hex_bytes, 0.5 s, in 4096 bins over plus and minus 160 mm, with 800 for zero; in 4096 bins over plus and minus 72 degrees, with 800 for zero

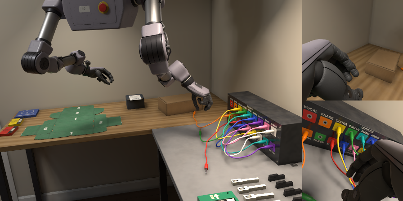R 219 429 1245, 4 100 8, 97 -2 -23, 23, tips 15 28 124, 22 65 125, 5 65 125, -11 40 66, -27 37 59. L -262 343 1552, 66 75 -9, -37 21 -90, 22, tips 15 -28 124, 22 -65 125, 5 -66 125, -11 -40 66, -27 -38 59. Base. Camera 596, -2 29 96, 100 6 0

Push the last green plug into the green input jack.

800800800800800800C40800800800800800800800800800800800800800800800800800800800800800C4780080080080080080080080080080080080080080080085B845853
